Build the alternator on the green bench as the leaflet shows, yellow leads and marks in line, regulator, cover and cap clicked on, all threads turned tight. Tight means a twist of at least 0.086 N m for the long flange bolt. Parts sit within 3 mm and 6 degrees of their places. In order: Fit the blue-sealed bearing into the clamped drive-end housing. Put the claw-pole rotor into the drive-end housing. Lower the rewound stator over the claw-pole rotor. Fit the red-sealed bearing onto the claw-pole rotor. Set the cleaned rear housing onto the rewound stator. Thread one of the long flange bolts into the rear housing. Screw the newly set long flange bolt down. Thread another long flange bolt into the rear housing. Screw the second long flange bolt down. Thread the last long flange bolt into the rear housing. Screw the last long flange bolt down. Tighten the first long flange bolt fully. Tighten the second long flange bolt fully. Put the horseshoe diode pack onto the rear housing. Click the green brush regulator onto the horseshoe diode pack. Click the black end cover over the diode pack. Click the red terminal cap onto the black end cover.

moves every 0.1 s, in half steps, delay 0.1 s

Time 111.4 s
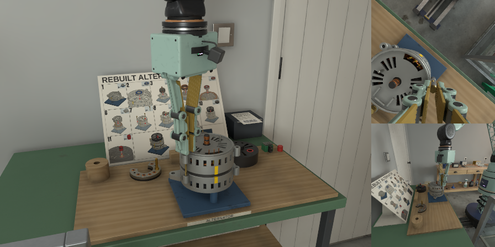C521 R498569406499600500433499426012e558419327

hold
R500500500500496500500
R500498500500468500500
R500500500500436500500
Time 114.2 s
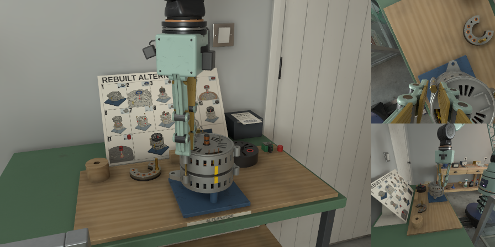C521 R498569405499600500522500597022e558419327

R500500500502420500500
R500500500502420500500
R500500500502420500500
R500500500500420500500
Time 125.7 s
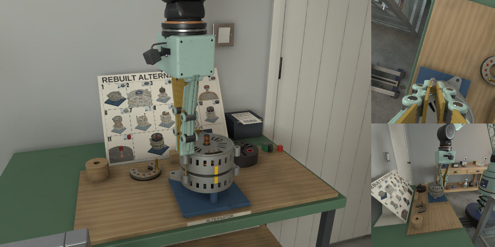C521 R498570406499600500468500595010e558419327

R502500499498580500500
R503500497498580500500
R501500496498580500500
R501500496496580499500
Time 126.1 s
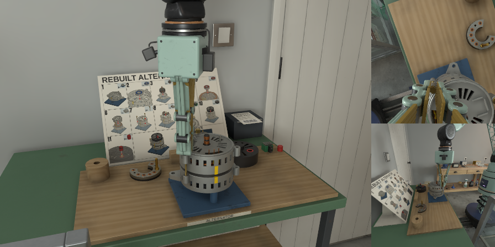C521 R498570406498600501529500596010e558419327

R503500497496580499500
R503500497498580501500
R501500496498580500500
R501500496496580499500
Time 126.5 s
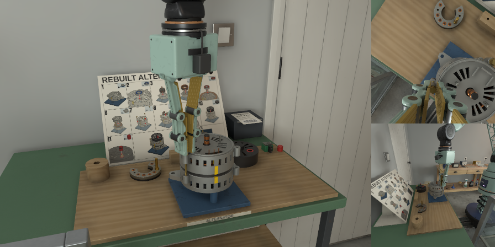C521 R498570406498600501579501561010e558419327

R501500496496578499500
R501500494498580501500
R501500496498580500500
R499500496496580499500
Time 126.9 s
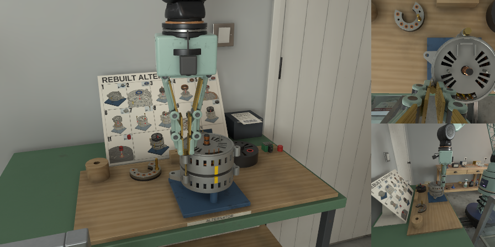C521 R498570406498600501600502503010e558419327

R499500496496580499500
R499500496498580501500
R499500496498580501500
R499500496498580501500
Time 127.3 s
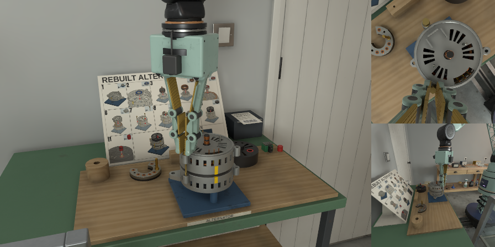C521 R498570406499600500583501445010e558419327

R499500496498580500500
R497500495498578500500
R497500495498578501500
R497500497498580501500
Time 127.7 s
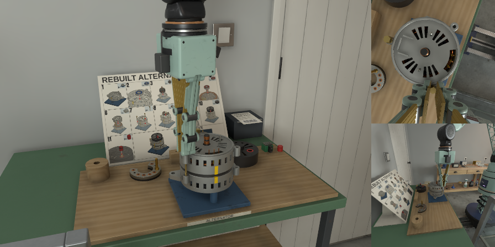C521 R499570406499600500536501407010e558419327

R497500497498580501500
R497500497498580500500
R497500497498580501500
R497500497498580501500
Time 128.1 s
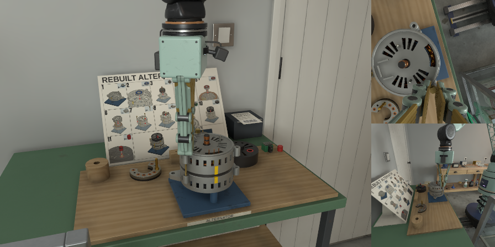C521 R499570406499600500475500403010e558419327

R499500498498570501500
R499500498498538501500
hold
R498500500500500500500
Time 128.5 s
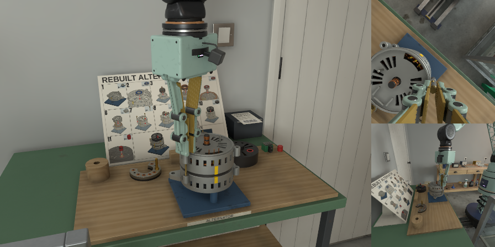C521 R499570405499600500433499426010e558419327

R498500500500500500500
hold
R499500498500500500515
hold
